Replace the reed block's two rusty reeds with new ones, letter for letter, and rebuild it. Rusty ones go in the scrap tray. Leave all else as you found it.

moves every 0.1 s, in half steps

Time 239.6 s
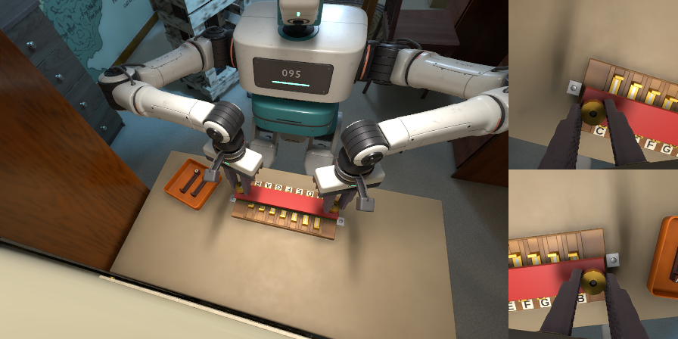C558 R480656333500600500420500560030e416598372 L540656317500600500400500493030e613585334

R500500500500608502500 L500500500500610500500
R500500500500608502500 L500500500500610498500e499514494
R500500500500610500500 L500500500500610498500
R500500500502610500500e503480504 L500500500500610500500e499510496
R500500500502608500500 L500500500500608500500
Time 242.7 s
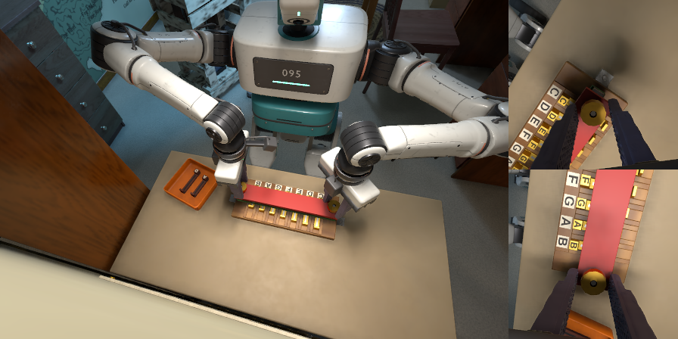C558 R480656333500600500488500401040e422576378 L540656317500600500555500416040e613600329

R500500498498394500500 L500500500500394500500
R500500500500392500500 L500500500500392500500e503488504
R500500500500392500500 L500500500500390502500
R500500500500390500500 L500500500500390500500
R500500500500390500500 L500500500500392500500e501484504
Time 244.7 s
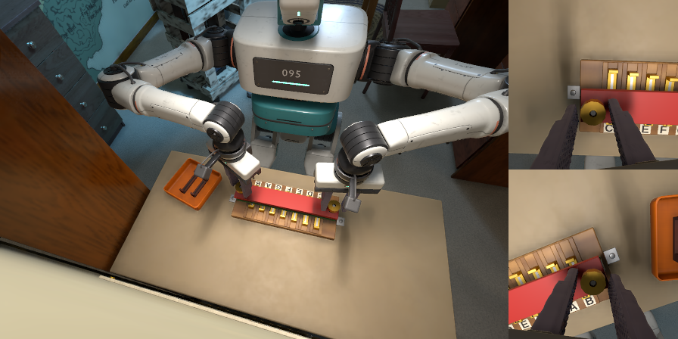C558 R480656333500600500423500563040e416597372 L540656317500600500400500498040e613586334

R500500500500390500500 L500500500500390500500
R500500500500392500500 L500500500500392500500e495478509
R500500500500390502500 L500500500500392500500
R500500500500390502500e503506495 L500498500500390500500
R500500500500392500500 L500500500500390500500
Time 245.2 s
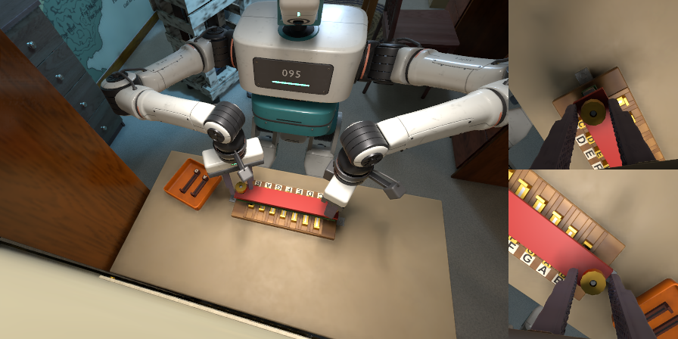C558 R480656333500600500406500465040e417601371 L540656317500600500451500413040e612581336

R500500500500400500500 L500500500500398500500
R500500500500436500500 L500500500500438500500
L500500500500478500500
L500500500
hold
R500500500500500500460 L500500500500502500460
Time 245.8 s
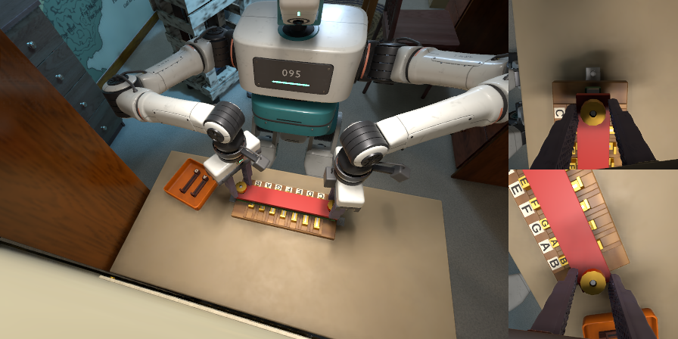C558 R480656333500600500426500433040e417603371 L540656317500600500488500401040e611578337

hold
hold
hold
hold
hold
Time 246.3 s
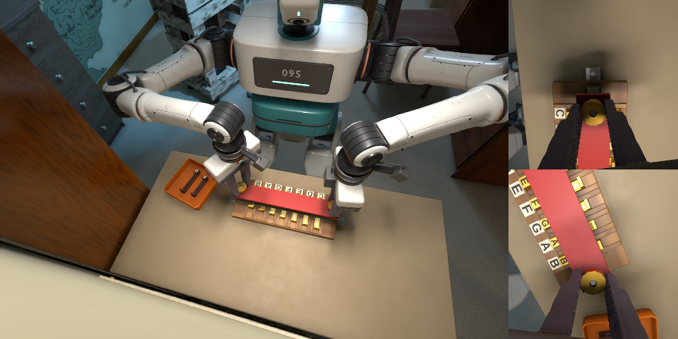C558 R480656333500600500426500432030e417603371 L540656317500600500487500401030e612578337

R500500500500508500500 L500500500500508500500
R500500500500546500500 L500500500500546500500
R500500500500588500500 L500500500500586500500e503512495
R500502500500606500500 L500500500500606500500
R500502500500608500500e501482504 L500500500500610500500
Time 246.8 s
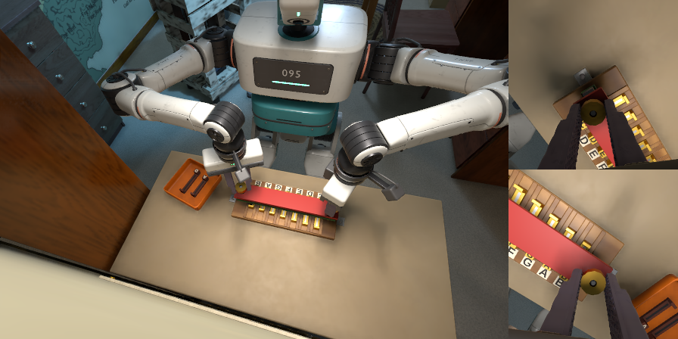C558 R480656333500600500400500491030e417601371 L540656317500600500429500429030e612581336

R500502500500608500500 L500500500500608500500
R500502500500610500500 L500500500500608500500
R500502500500610500500 L500500500500610500500e503512495
R500502500500610500500 L500500500500610500500
R500502500500610500500 L500500500500610500500
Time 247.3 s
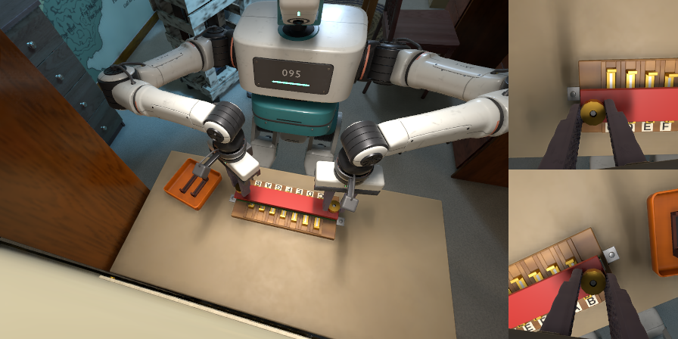C558 R480656333500600500442500582030e416597372 L540656317500600500403500525030e613586334

R500502500500608500500e503482504 L500500500500610500500
R500502500500608500500 L500500500500608500500
R500502500500610500500 L500500500500608500500
R500502500500610500500 L500500500500610500500e501514496
R500502500500610500500 L500500500500610500500
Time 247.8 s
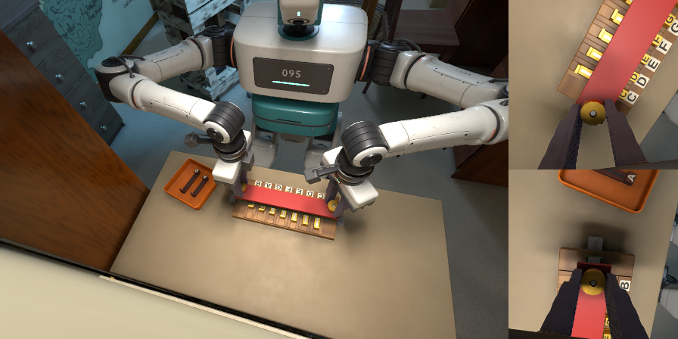C558 R480656333500600500541500591030e417593373 L540656317500600500472500596030e614591332

R500502500500608500500e503480506 L500500500500610500500
R500502500500608500500 L500502500500608500500
R500502500500610500500 L500502500500608500500e500508498
R500502500500610500500 L500502500500610500500
R500502500500610500500 L500502500500610500500
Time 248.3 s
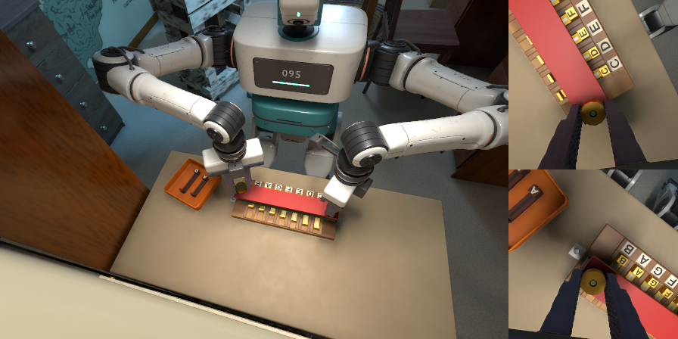C558 R480656333500600500599500511030e418588375 L540657317500600500569500573030e613594331

R500502500500610500500e505478505 L500502500500610500500
R500502500500610500500 L500502500500610500500
R500502500500610500500 L500502500500608500500
R500502500500610500500 L500502500500608500500e500508498
R500502500500612500500 L500502500500610500500
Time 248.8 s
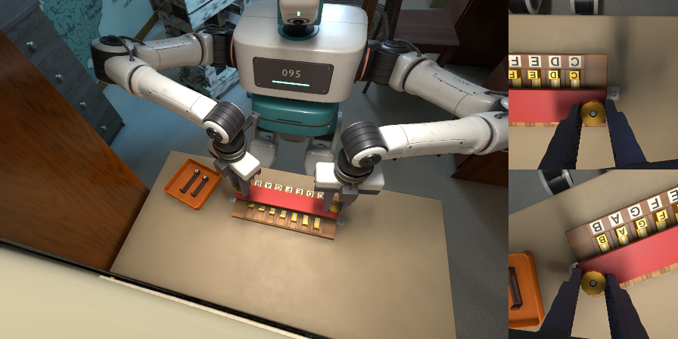C558 R480656333500600500562500422031e419583376 L540657317500600500598500479030e613598330

R500502500500614500500e509472509 L500502500500612500500
R500502500500614500500 L500502500500612500500
R498502498500616500500 L500502500500612500500
R498502500500608500500 L500502500500608500500
R500502500500570500500 L500502500500570500500e500502500
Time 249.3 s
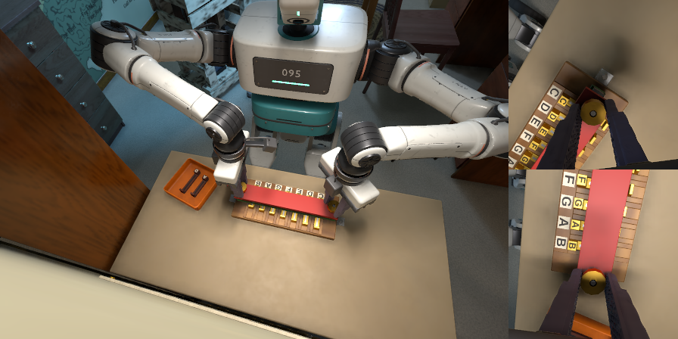C558 R480657333500600500470500405031e422576378 L540657317500600500539500408031e613601329

L500502500500530500500
hold
hold
R500500500500506500514 L500502500500504500514
hold
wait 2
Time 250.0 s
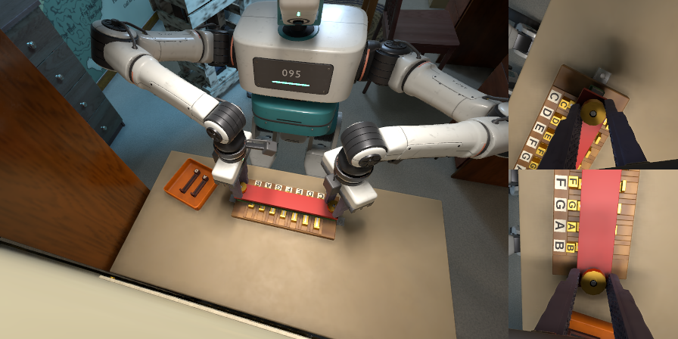C558 R480657333499600500466500406044e422576378 L540657317500600500534500406036e613601329

hold
hold
L500496500
R500490500 L500488500
R500476500 L500476500
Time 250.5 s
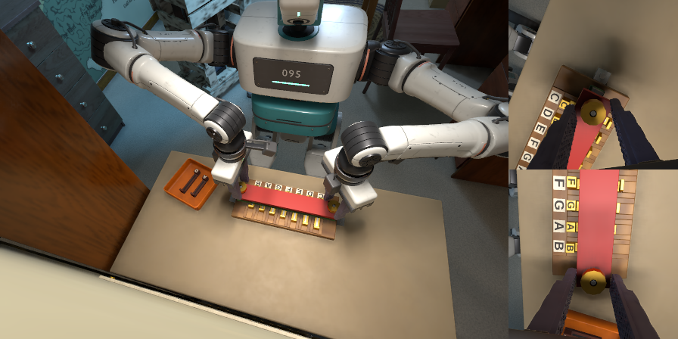C558 R480656333499600500465500406044e422575379 L540656317500600500533500406044e613600329

R500460500 L502460500
R496448501 L506448499
R486442502 L514442496
R479444505 L521444493
R473456508 L525456492
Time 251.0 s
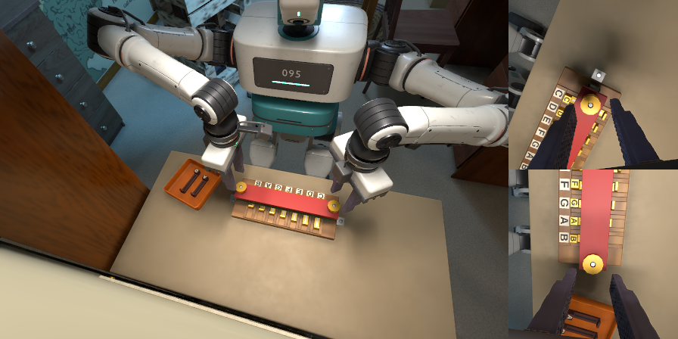C558 R477642334500600500465500406044e421571383 L543642316500600500533500406044e614595331

R475470508 L525470494
R484486504 L516484496
L506496499
hold
R500500500
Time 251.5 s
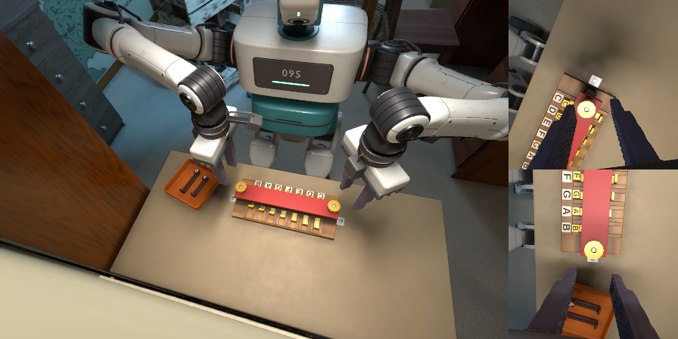C558 R474638335500600500465500406044e419570386 L546638315500600500533500406044e616594332

hold
hold
hold
hold
hold
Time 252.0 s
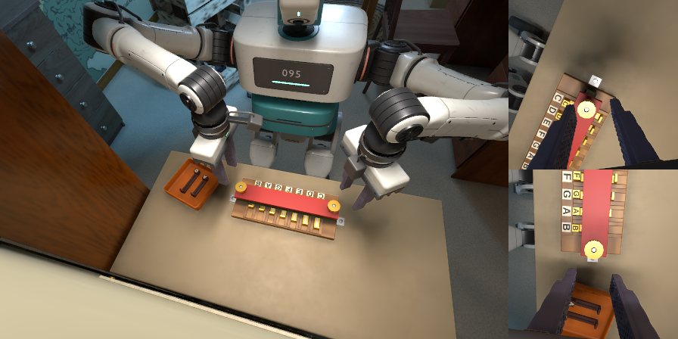C558 R474638335500600500465500406044e419570386 L546638315500600500533500406044e615594332

done
